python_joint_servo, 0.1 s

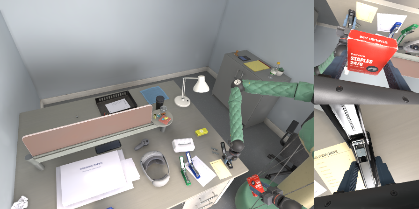R joints 71 33 -110 111 62 -69 -22, 582 -42 33, 1 0 -100, -94 -33 -1, 35. L joints 69 83 -99 133 101 -15 -39, 550 261 267, 37 -77 -53, 90 43 0, 70. Torso joints 794. Base. Camera 1188 807 1345, -1 -74 -68, -100 -5 7
right.servo_j([1.237, 0.568, -1.913, 1.945, 1.074, -1.209, -0.391])
right.gripper.move(0.035)
left.servo_j([1.213, 1.447, -1.734, 2.319, 1.758, -0.265, -0.674])
left.gripper.move(0.070)
torso.move(0.794)
base.move(0.000, 0.000, 0.000)

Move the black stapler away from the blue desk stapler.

right.servo_j([1.223, 0.599, -1.924, 1.982, 1.043, -1.209, -0.367])
right.gripper.move(0.030)
left.servo_j([1.212, 1.446, -1.733, 2.318, 1.762, -0.265, -0.678])
left.gripper.move(0.065)
